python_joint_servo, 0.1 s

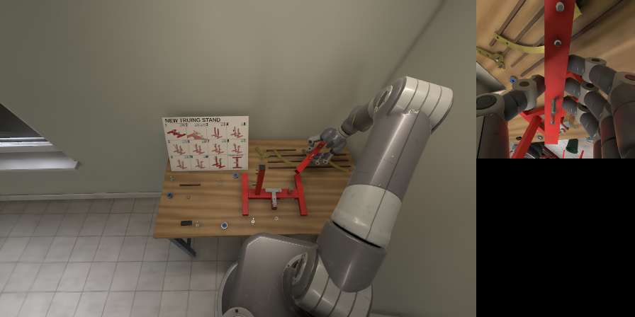R joints 17 56 1 85 10 57 70, 652 -70 154, -2 36 -93, -49 -82 -30, 19, tips 0 -23 175, 30 19 178, 0 19 178, -30 19 178. Torso joints 975. Base. Camera 10 172 981, 54 12 -83, 22 -98 0
arm.servo_j([0.291, 0.980, 0.021, 1.481, 0.175, 1.003, 1.214])
arm.gripper.move(0.019)
arm.move_thumb(0.000, -0.023, 0.175)
arm.move_index(0.030, 0.019, 0.178)
arm.move_middle(0.000, 0.019, 0.178)
arm.move_ring(-0.030, 0.019, 0.178)
torso.move(0.975)
base.move(0.000, 0.000, 0.000)

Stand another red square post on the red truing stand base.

arm.servo_j([0.449, 0.936, 0.193, 1.533, 0.098, 1.081, 0.853])
arm.gripper.move(0.004)
arm.move_thumb(0.000, 0.001, 0.165)
arm.move_index(0.030, 0.006, 0.173)
arm.move_middle(0.000, 0.005, 0.173)
arm.move_ring(-0.030, 0.007, 0.173)
